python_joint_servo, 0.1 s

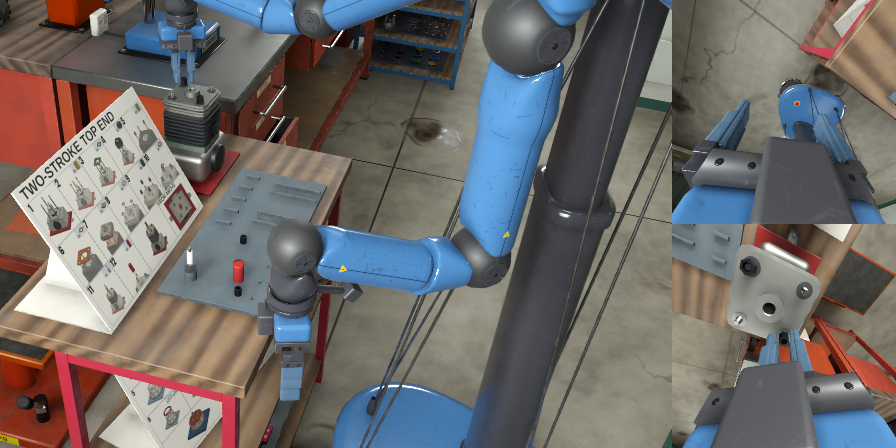R joints 21 50 48 0 -98 -132, 661 -434 1018, 0 0 -100, 93 36 0, 19. L joints 26 -7 120 0 -113 -16, 347 347 940, 0 0 -100, 17 -99 0, 94. Torso joints 775. Base. Camera 309 1145 1775, -1 -81 -58, -100 -4 8
right.servo_j([0.360, 0.872, 0.841, 0.001, -1.714, -2.303])
right.gripper.move(0.019)
left.servo_j([0.456, -0.126, 2.096, -0.002, -1.971, -0.285])
left.gripper.move(0.094)
torso.move(0.775)
base.move(0.000, 0.000, 0.000)

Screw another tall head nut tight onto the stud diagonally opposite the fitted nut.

right.servo_j([0.360, 0.870, 0.843, 0.001, -1.714, -2.301])
right.gripper.move(0.000)
